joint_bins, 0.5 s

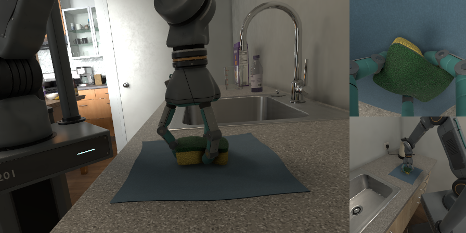R joints -28 35 107 -11 45 -30, 484 225 930, 0 0 -100, 70 71 0, 49, tips 0 -33 146, 28 16 146, -28 16 145. Torso joints 539. Camera 772 -52 1083, -76 61 -21, 64 76 -9

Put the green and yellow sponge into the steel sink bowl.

128 128 128 128 128 128 74 128 125 129 132 130 129 125 130 129 128
